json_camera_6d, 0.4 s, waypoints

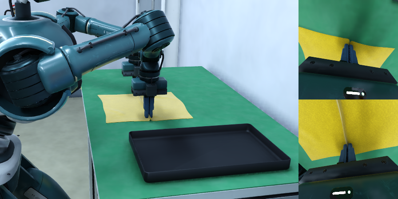R -3 48 1290, -2 94 34, 98 -5 20, 2. L -48 -27 1497, -1 95 32, 98 -5 19, 2. Base. Camera 487, 2 -94 -33
{"right": {"position": [-0.003, 0.048, 1.290], "rotation": [-0.209, -0.337, 0.918, 0.978, -0.051, 0.204], "gripper": 0.002}, "left": {"position": [-0.048, -0.027, 1.497], "rotation": [-0.202, -0.320, 0.926, 0.979, -0.054, 0.195], "gripper": 0.002}, "base": [0.000, 0.000, 0.000]}

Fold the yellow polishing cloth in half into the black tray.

{"right": {"position": [-0.001, 0.033, 1.285], "rotation": [-0.209, -0.334, 0.919, 0.978, -0.052, 0.203], "gripper": 0.004}, "left": {"position": [-0.048, -0.042, 1.492], "rotation": [-0.202, -0.321, 0.925, 0.979, -0.052, 0.196], "gripper": 0.003}, "base": [0.000, 0.000, 0.000]}
